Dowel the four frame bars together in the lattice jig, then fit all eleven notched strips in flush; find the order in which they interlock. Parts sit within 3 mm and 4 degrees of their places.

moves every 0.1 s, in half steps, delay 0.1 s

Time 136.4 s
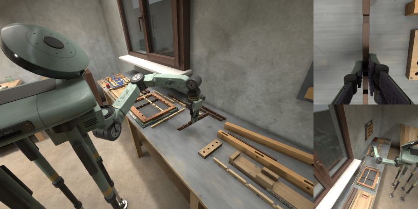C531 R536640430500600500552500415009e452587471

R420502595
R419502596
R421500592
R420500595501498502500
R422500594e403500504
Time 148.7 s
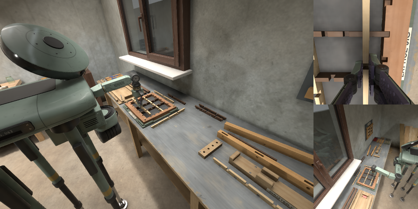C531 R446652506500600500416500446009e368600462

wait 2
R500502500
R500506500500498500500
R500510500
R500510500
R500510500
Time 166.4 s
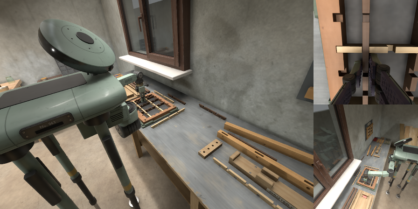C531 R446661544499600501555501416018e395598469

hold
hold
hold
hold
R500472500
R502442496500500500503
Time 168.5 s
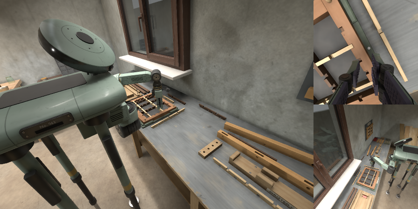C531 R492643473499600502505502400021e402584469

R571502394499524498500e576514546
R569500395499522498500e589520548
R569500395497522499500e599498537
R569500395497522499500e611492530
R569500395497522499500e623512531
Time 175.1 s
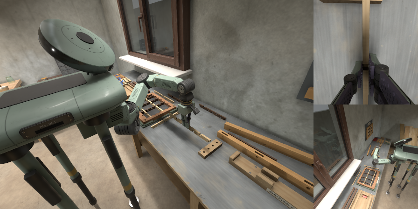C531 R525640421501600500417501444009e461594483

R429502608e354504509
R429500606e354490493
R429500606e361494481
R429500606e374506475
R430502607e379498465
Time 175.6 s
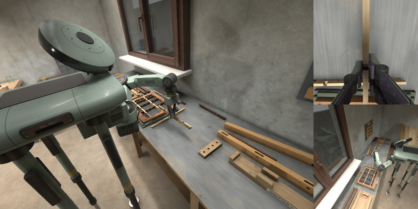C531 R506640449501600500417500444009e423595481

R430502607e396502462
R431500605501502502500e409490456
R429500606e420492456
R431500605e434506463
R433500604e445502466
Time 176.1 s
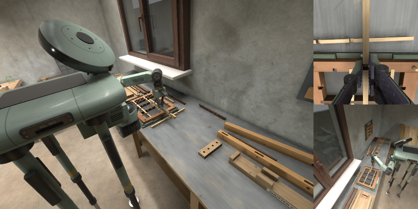C531 R487640478500600499417500445009e399595471

R430500607e457486466
R430500610e466490472
R430500607
R434506605
R441526591
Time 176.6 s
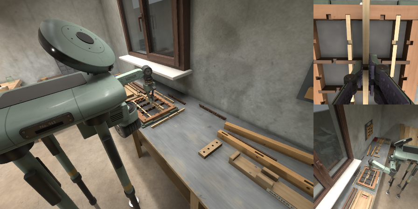C531 R469641506500600499417500445009e390595465

R452548575
R472556546
R492552517
R501532502
hold
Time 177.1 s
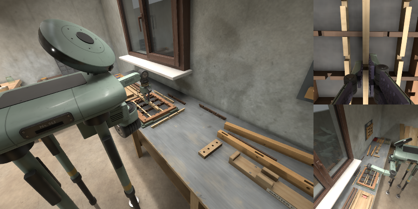C531 R462652517500600500417500445009e389602465

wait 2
R502502499
R502504499
R500508500
R500510500
R500512500
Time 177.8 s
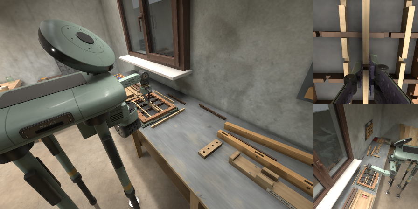C531 R462654517500600500417500445009e389603465

R500512500
R500512500
R500512500
R500510500
R503506501
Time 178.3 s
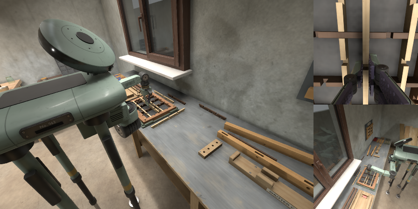C531 R462657517500600500417500445009e388604465

hold
R501504502
R498502501
R496504498
hold
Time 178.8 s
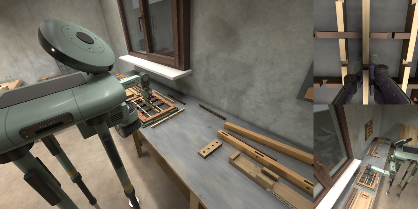C531 R462657517500600500417500445009e388605465

R498504497
R501504497
R502504499
R501506502
R501510502
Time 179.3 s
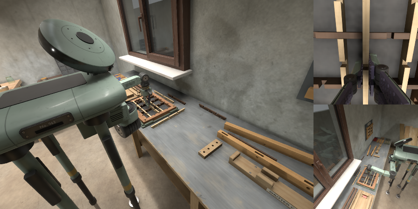C531 R462658517499600500417499445009e388605465

R500512500
R500514500
R500516500
R502514499
R502516499
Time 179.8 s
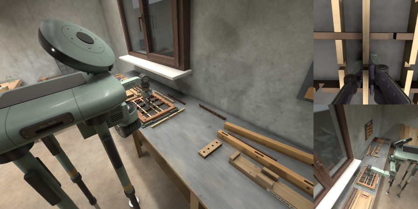C531 R462660517500600500417500445009e388606465

R502520499
hold
hold
R502512499500500500510
R502504499500500500509
R501496502
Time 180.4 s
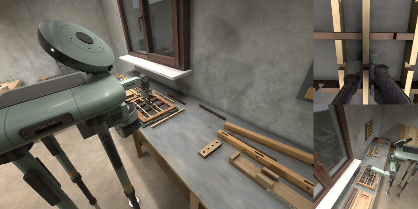C531 R462662517500600500417500445013e388607465

hold
hold
R500500500
hold
hold
hold
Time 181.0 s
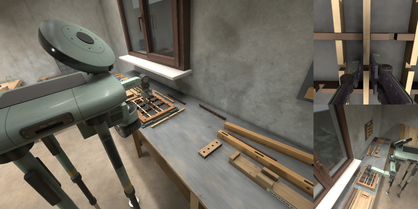C531 R462661517500600500417500445018e388606465

R500474500
R503446498500498500503
R519422493500488500500
R541418486500472500500
R568444476500454500500
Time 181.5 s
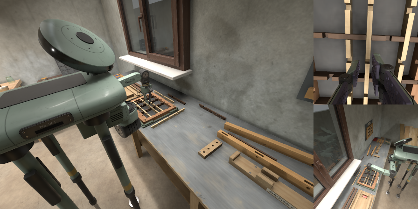C531 R466646515500600501423501437021e391598466

R589480468500440500500
R598500464500434500500
R600500463500430500500
R595500459499430498500
R586500456499432498500
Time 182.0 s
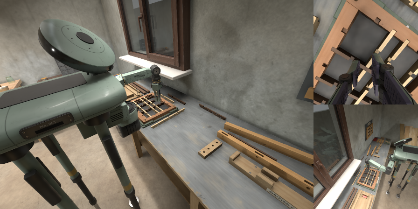C531 R492643505500600500473500404021e407590474

R583500455499434498500
R589500458500432500500
R603500468500432500500e586486524
R612500479501434497500e599510530
R608502477501436497500e597508522
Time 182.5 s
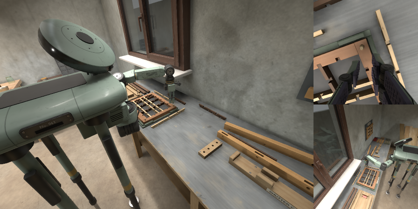C531 R518643496500600500534500406021e429585480

R604502470500434500500
R603498464502432499500e594500507
R600500463502432499500e591514506
R599502466501432497500e593508498
R599500466499432498500
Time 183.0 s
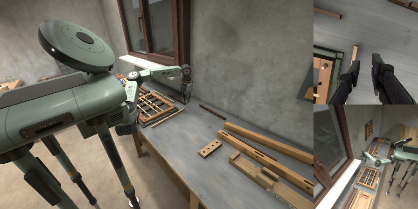C531 R546643487500600500583500444021e456586482

R598498464500432500500
R596500465502432499500
R598500464502432499500
R599500466501432497500
R601500465501430497500
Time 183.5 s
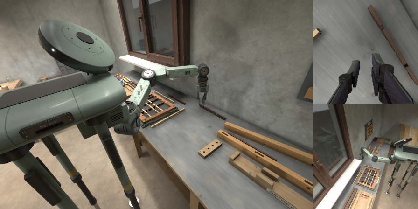C531 R572643477499600500600501504021e482585474

R596504465502432499500
R589524468502440499500
R572548476502450499500
R542556488502470499500
R515548498
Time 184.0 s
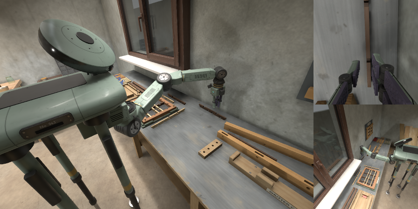C531 R593651470499600500586501550021e503591463

R499528503
R498510501
R498502501499500498500
hold
hold
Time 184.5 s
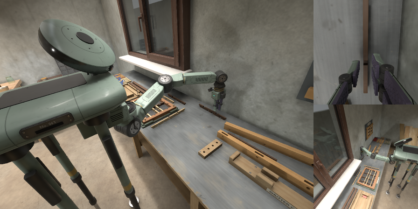C531 R593655470500600500586500551021e502593464

R500516500
R500532500
R499538503
R499532503
R500524500
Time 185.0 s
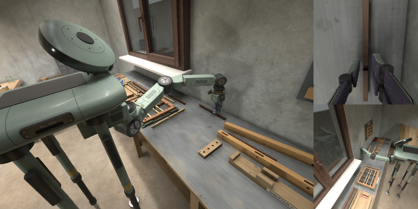C531 R593662470500600500586500551021e503596465

R500516500
R500508500
hold
hold
R500500500500500500479
hold
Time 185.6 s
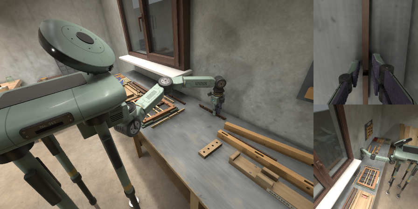C531 R593664470500600500586500551021e503597465

hold
hold
hold
hold
hold
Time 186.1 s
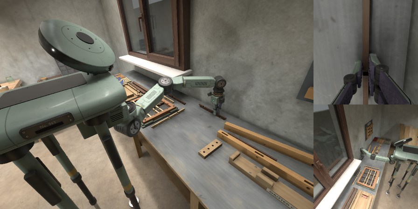C531 R593664470500600500586500551009e503597465

hold
hold
hold
R500474500
R500444500
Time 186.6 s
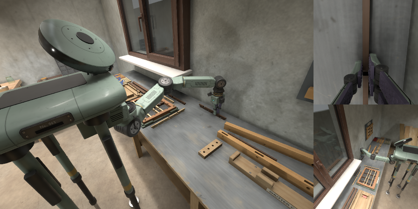C531 R593662470500600500586500551009e502596465

R497410499
R487398501501504502500
R452414506500516500500
R415448515500530500500
R390478520498538501500e393482560
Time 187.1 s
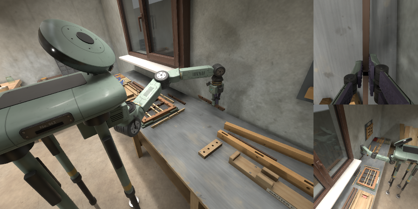C531 R583641472501600501591499541009e492584468

R381494521498542504500e386508562
R380502519499544503500e385512553
R382502520498544501500e387502538
R381502521498542501500e385500527
R381502521499542503500e385504520
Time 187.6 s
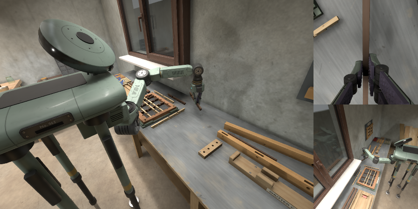C531 R551640477501600501600499502009e460584480

R382502520499542503500
R380502519498544501500
R378502520498544501500
R380502519499544503500
R382502520499542503500
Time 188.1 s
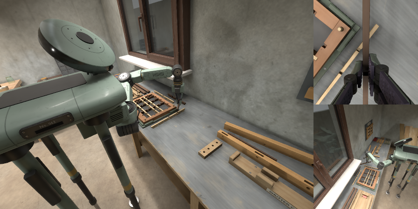C531 R519640482501600501593500463009e429587481

R381502521498542501500e389512470
R381502521498544501500
R380500519498544501500
R382500520499542503500
R385506520499540503500e408522447
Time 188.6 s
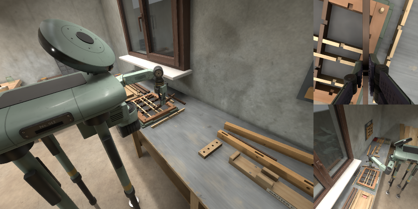C531 R487640487500600500572500430009e399593471

R397528517499536503500e415528447
R423550513500528500500e437542459
R457558506500518500500e465538477
R485550502
R498528501
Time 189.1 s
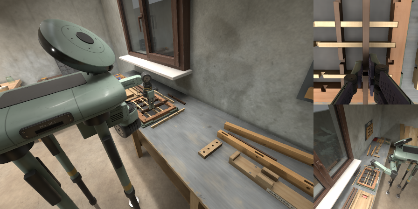C531 R470651490500600500554500416009e385602462

hold
hold
hold
R500502500
R500506500
R499508498
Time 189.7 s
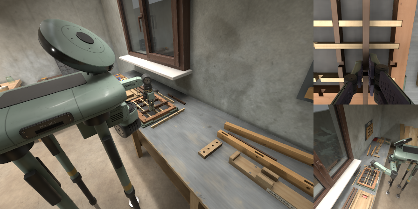C531 R470653490500600500555500416009e385603462

R500510500
R500512500
R502512499
R502510499
R502512499
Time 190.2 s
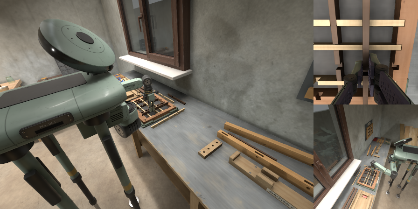C531 R470656490500600500555500416009e385604462

R500512500
R498508504
hold
R497504502
R499504498
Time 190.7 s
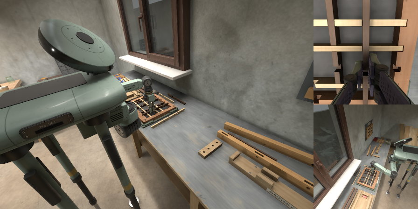C531 R470657491500600500555500416009e385605462

R500502496501500502500
R502502496
R503502498
R503504501
R500506500
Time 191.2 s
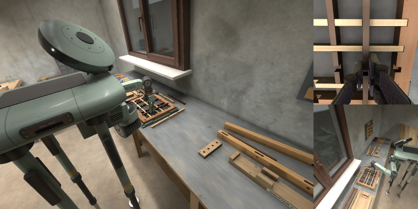C531 R470658490499600501555501416009e385604462

R500508500
R500512500
R500512500
R500512500
R502514499
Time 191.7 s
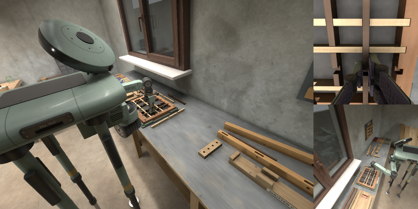C531 R470660490499600501555501416009e385605462

R502516499
R500516500
R500518500
R500520500
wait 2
R502510499500500500510
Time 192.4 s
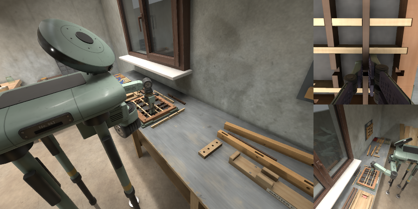C531 R470660490499600501555501416009e385606462

R502504499500500500509
R500496500
hold
hold
hold
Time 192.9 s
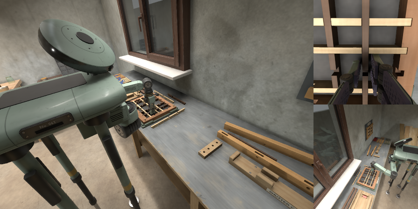C531 R470660490500600501555501416018e384606462

hold
hold
R500476500
R503448498500500500503
R517424489
R537418479500498500500
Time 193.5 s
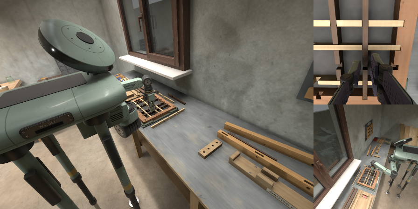C531 R471651489500600501555501416021e386600462

R566444463
R593478449498496501500
R604498444497496499500
R605504441499496498500
R587526450
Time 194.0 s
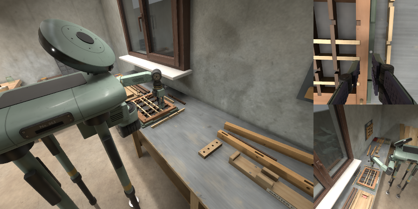C531 R494643477499600501558501418021e405591473

R570550461499498498500
R539556480499498498500
R514546491
R502526499
hold
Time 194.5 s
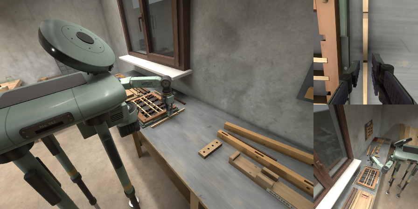C531 R504655471500600500559500419021e414593478

R498502501
hold
hold
hold
R500516500
R498532501e499524506
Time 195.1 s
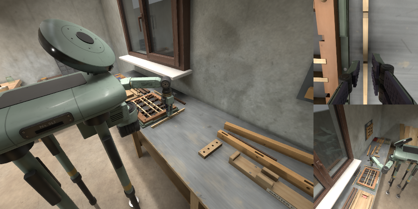C531 R504655471500600500559500419021e414594478

R500536500e499524506
R500532500
R500524500
R500518500
R500510500
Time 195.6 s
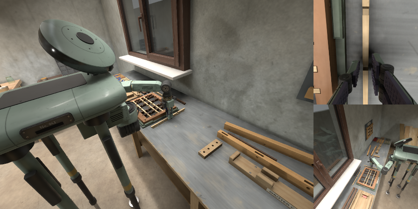C531 R504663471500600500559500419021e414599479

hold
hold
R500498500500500500479
hold
R500500500
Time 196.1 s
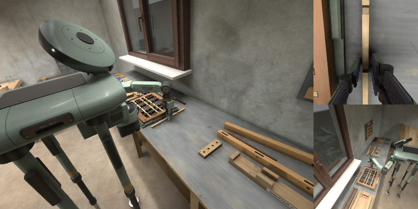C531 R504664471500600500559500419014e414599479

hold
hold
hold
hold
hold
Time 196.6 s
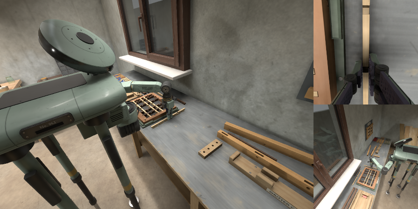C531 R504664471500600500559500419009e414599479

hold
hold
R500472500
R500440500
R498410504500496500500
R494394513500490500500
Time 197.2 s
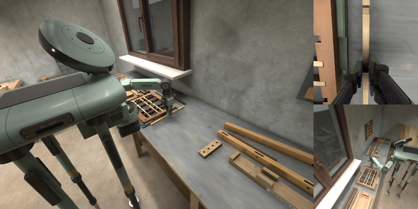C531 R504652472500600500560500420009e413593478

R483418541500470500500
R471456570498446501500
R461482588498432501500
R460494591500430500500
R460500591502430499500
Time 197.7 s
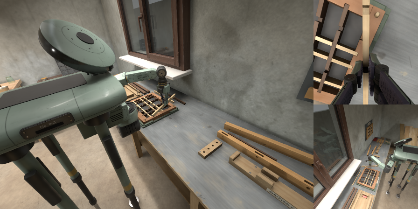C531 R496640490500600499590499456009e408586473

R460502591503430501500
R460500591503430501500
R460500591500430500500e496498498
R460500591500430500500e501500502
R463504587503432501500e508500505
